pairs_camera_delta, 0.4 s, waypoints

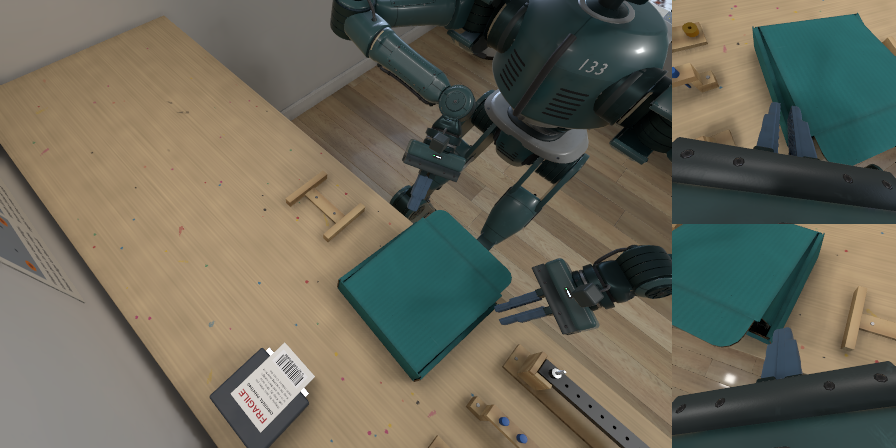R 162 -41 733, -33 89 31, -94 -34 -2, 0. L 297 158 619, -73 43 53, -17 -87 46, 11. Base. Camera 710, 5 -48 -88

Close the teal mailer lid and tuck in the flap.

R: position x=+69 y=-8 z=-27 rotation rx=+10.0 ry=-22.7 rz=-5.4 | L: position x=-104 y=+9 z=-5 rotation rx=+1.1 ry=+3.4 rz=-2.2 grip=-11 | base forward=+0 left=+0 turn_left=+0.0
